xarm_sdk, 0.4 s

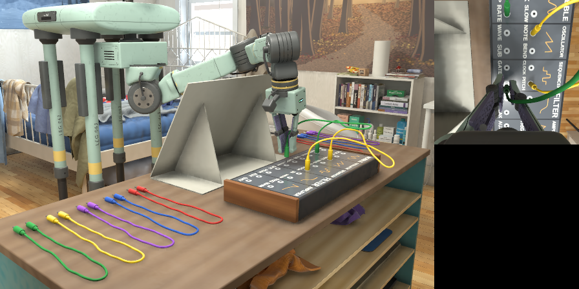R 786 -13 103, 0 17 -98, 100 0 0, 11. Base. Camera 1338 -928 368, -64 73 -24, 76 65 0
arm.set_servo_cartesian([785.7, -13.0, 102.7, -180.0, -9.9, 89.7])
arm.set_gripper_position(74)
base.move(0.0, 0.0, 0.0)

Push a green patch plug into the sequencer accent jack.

arm.set_servo_cartesian([785.6, -12.9, 103.1, -180.1, -9.9, 89.7])
arm.set_gripper_position(40)
base.move(-0.1, 0.2, 0.0)
